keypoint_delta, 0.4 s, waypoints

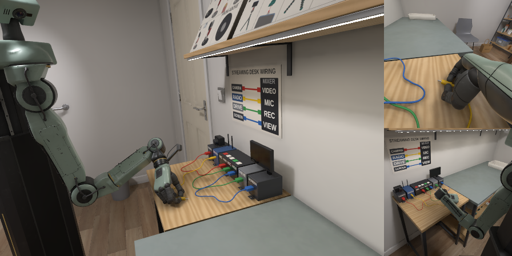R -95 507 840, 49 86 -14, -27 0 -96, 0, tips 22 41 126, 25 67 129, 8 52 86, -13 49 76. Base. Camera 504, -2 24 97, 100 10 0

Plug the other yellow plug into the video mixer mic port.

R500500500502500504499500496t501507499i501494498m500500493r500501495 B500500500
